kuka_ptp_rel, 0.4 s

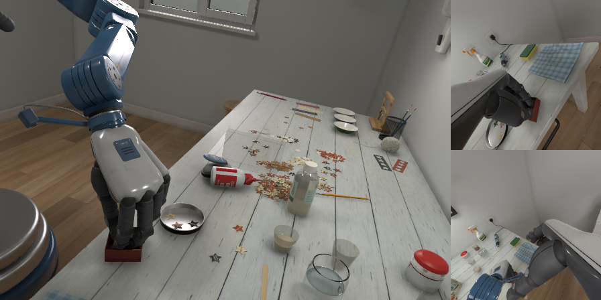R joints 47 66 -40 143 -148 97 -42, 651 -320 357, 65 37 -66, 44 -89 -7, 136, tips 21 -15 175, 30 148 177, 6 149 178, -18 150 173, -40 147 146. L joints 69 -3 -86 60 41 -57 49, 833 -249 32, 0 1 -100, -91 41 0, 3, tips 21 -54 176, 33 -79 178, 9 -79 178, -14 -58 90, -30 -55 84. Torso joints 357. Camera 1093 -657 453, -21 88 -43, 94 30 16

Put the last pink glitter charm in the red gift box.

L: PTP_REL {A1 1.08, A2 0.50, A3 0.89, A4 1.71, A5 0.52, A6 -1.93, A7 0.13}
L: GRIP(3.9)
L: SET_ring({ring_x 0.1, ring_y 0.1, ring_z 1.9})
